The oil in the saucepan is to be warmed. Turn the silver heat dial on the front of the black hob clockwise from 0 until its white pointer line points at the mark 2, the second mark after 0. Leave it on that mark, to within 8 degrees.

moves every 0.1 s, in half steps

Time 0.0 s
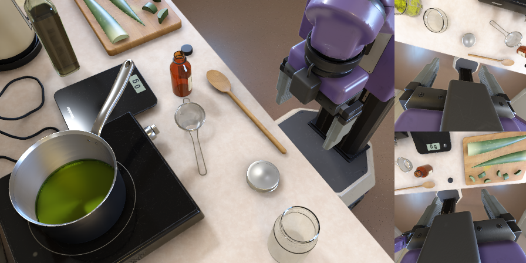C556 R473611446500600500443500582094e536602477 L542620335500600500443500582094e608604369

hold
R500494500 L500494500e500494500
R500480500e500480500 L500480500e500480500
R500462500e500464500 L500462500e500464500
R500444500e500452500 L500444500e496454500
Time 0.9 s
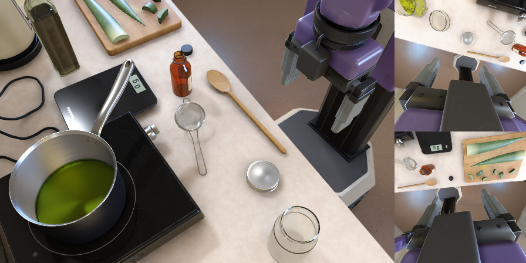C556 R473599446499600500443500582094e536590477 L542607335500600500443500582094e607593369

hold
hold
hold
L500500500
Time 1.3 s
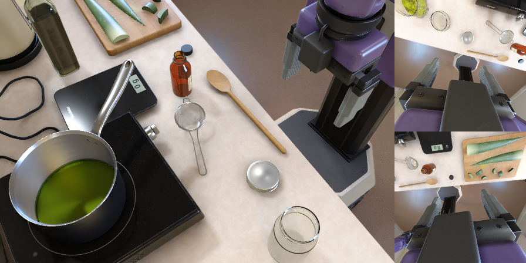C556 R473596446500600500443500582094e536587477 L542605335500600500443500582094e608589369

L500502500
L497510499500496500500
L490524498502490499500
L481544498503484497500e496510486
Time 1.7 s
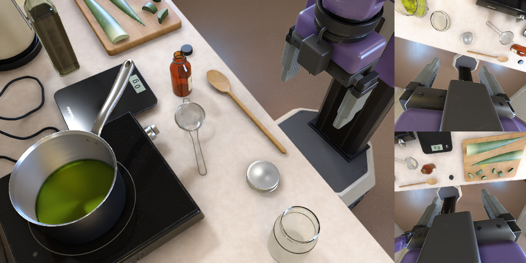C556 R473596446500600500443500582094e536587477 L542606335500600500442500581094e608589369

L470566496503476497500e493516479
L461586496502470495500e493518475
L452602496499466498500e492522473
R500500500 L444616497496466500500e492524468
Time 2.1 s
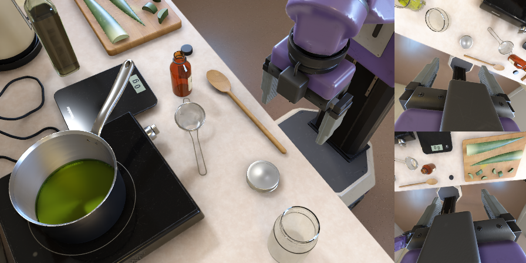C556 R473596446500600500443500582094e536587478 L536619334503600502430501571094e607592365

L436626501491466504500e493528466
L427632505487468510500e494530463
L419632511484472518500e495534460
L410626520484478527500e497536460
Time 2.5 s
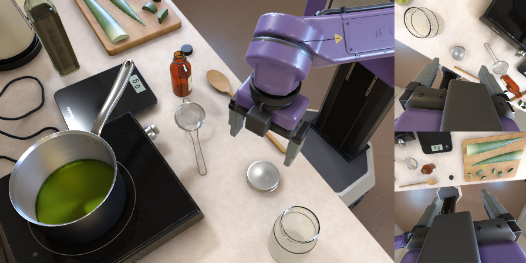C556 R473596446500600500443500582094e536587478 L525639334499600496418502557094e605597360

L404614531484486536500e499536459
L397596543483492545500e501536460
L394574558487500552500e504536461
L394550571491506557500e505536463
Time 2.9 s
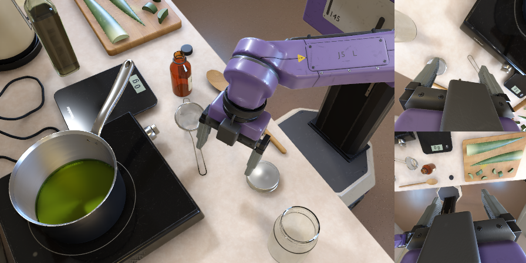C556 R473596446500600500443500582094e536587478 L509657340479597487415489552094e605603353

L399526582496512559500e506534464
L409504588501516559500e507532468
L420488590504518557500e508528470
L436478585506518552500e508526474
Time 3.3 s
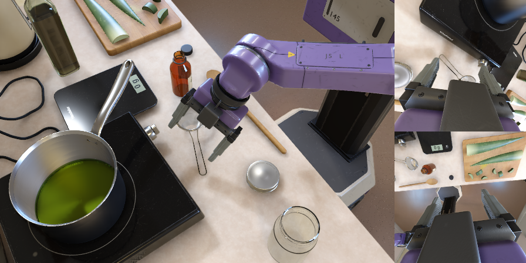C556 R473596446500600500443500582094e536587478 L494660353450586488426465557094e605608349

L449472576507518543500e506522480
L465474562506514532500e506516484
L478480543506510522500e504512489
L488488526504506514500
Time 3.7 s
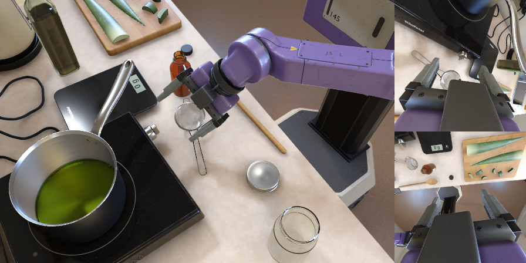C556 R473596446500600500443500582094e536587478 L487656364433574495440449561094e606611346

hold
hold
hold
hold
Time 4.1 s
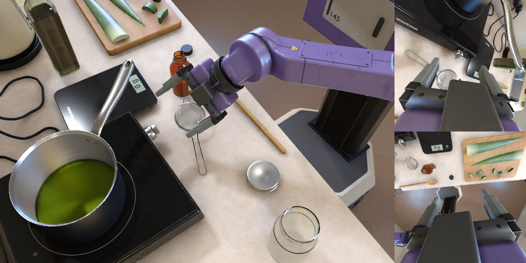C556 R473596446500600500443500582094e536587477 L487655365431572497442447562094e606612346

L496516502506500504480
L489536501512498508460
L477560502520496515460
L462572504526496519480
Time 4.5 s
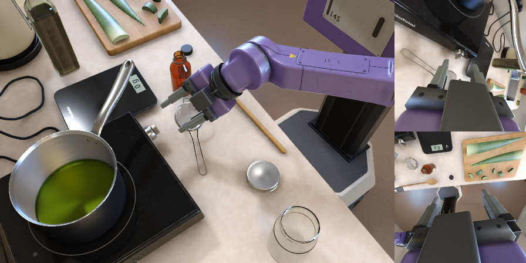C556 R473596446500600500443500582094e536587477 L485659365428569500444442558052e606614344

L452574507529496520500e475558489
L447564509529496520500e471560494
L451550509524496518500e471554500
L458538509519496513500
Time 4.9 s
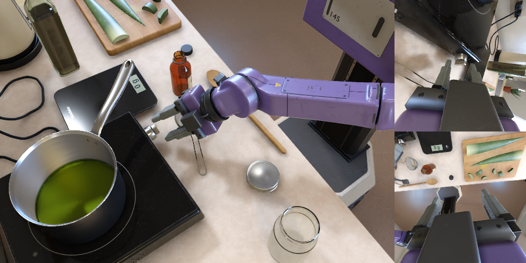C556 R473596446500600500443500582094e536587478 L477670366421561508449428547041e601623343

L468526506513498509500
L476516505510498507500
L486508502
L492504502503500503500
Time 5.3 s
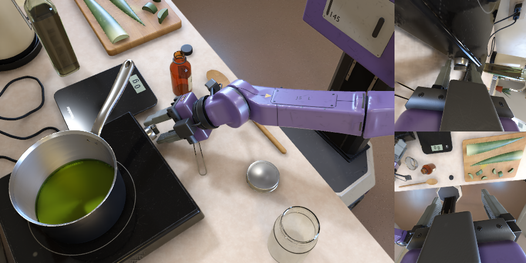C556 R473596446500600500443500582094e536587477 L473674367419557511452423541041e598627344

hold
L498500501
hold
L500500500500500500460
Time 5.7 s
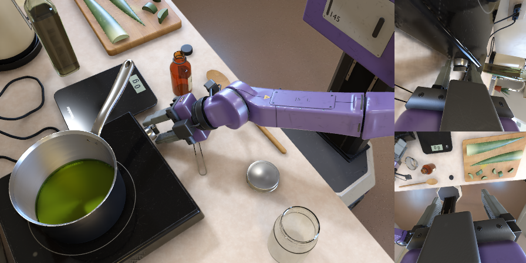C556 R473596446500600500443500582094e536587477 L472674367418556512452422541041e598628344

hold
hold
L500500500
hold
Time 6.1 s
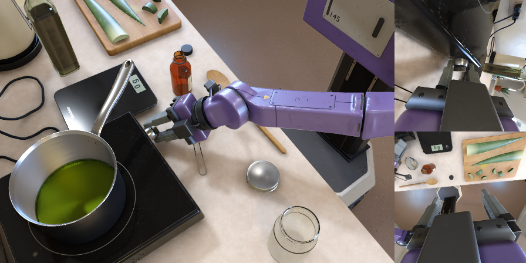C556 R473596446500600500443500582094e536587477 L472674367418556512452422541032e598628344

L500500500493502494500
L502500499484504490500
L502502499472508482500
L502502499463510477500
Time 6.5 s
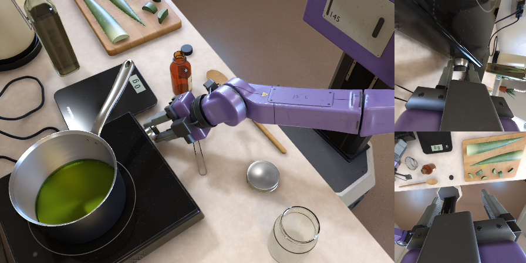C556 R473596446500600500443500582094e536587477 L472674367421561509450427547032e597627346

L502502499460510475500
L502502499457510474500
L501502497457512474500e469488543
L503502497457512474500
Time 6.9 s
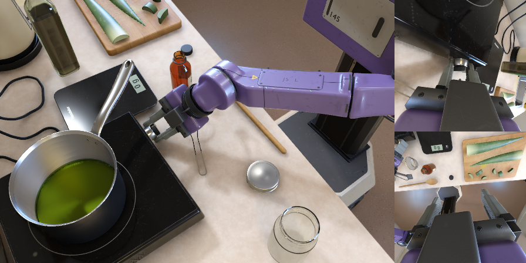C556 R473596446500600500443500582094e536587477 L472674367431573498444448564032e592624352

L503502497457512474500
L503502497457512474500
L503502497457512474500
L503502497457512474500
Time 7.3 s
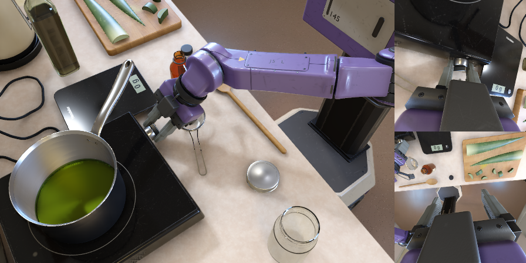C556 R473596446500600500443500582094e536587477 L473675367443580484442474577032e587622360

L503502497457512474500e465510558
L503502497456512472500
L503500497456512472500
L503500497457512474500
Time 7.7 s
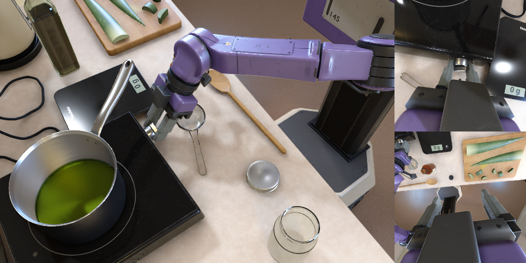C556 R473596446500600500443500582094e536587477 L473675366454583468445502584032e581624370

L503500497462510476500
L503500497468510479500
L501500497478506486500
L501500497485504491510
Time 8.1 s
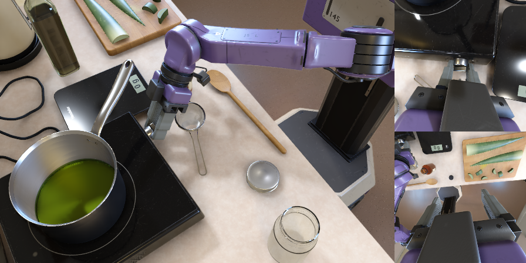C556 R473596446500600500443500582094e536587477 L473675366462581455452525584032e577627379

L501500497491502495500
hold
L500500500
L500500500501500502500
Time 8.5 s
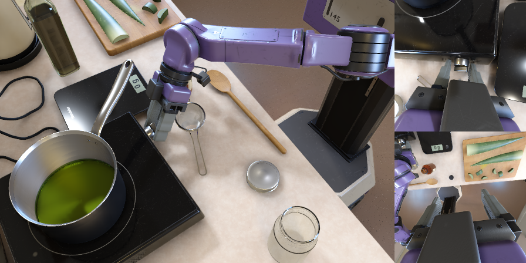C556 R473596446500600500443500582094e536587477 L473675365464580452453529583042e577628381

L499500503510498508500
L501500502520494515500
L499500503532492521500
L498500501538490524500e525484435
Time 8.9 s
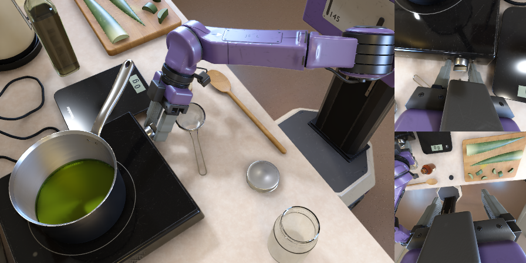C556 R473596446500600500443500582094e536587477 L473675366460581458449519584042e578625377

L499500503543490526500
L499500503544490528500
L499498503544488528500
L499498503544488528500
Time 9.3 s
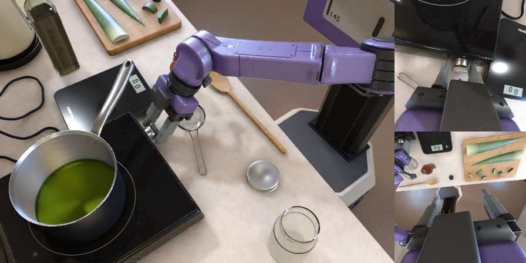C556 R473596446500600500443500582094e536587478 L473675366449582474444491582042e583623366

L499498503544488528500
L499498503544490528500
L499498503544490528500
L499498503544490528500e536514444
